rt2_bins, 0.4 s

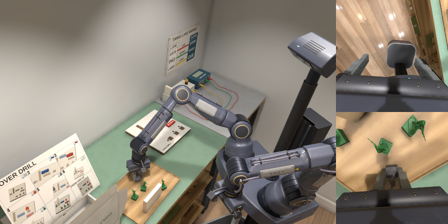R 554 -302 42, 0 0 -100, 100 0 0, 27. L 408 179 321, 0 0 -100, 0 -100 0, 110. Base. Camera 941 639 1236, -39 -70 -60, -90 42 10

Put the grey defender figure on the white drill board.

0 97 67 136 129 128 76 255 128 128 128 128 128 128 0 128 128 128
